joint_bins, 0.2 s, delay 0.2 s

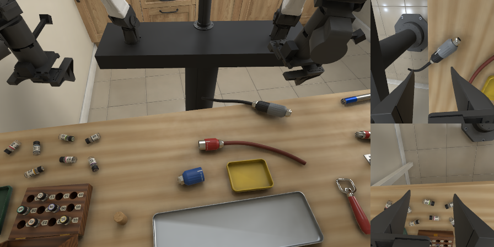R joints -23 25 82 72 92 -21, 369 -455 937, -1 -4 -100, 3 100 -4, 75. L joints 15 25 80 82 81 -61, 382 226 950, -16 -12 -98, 95 23 -19, 64. Camera 833 -88 1344, -58 0 -82, 1 100 -1

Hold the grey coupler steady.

128 128 128 128 128 128 255 123 136 131 122 124 69 218
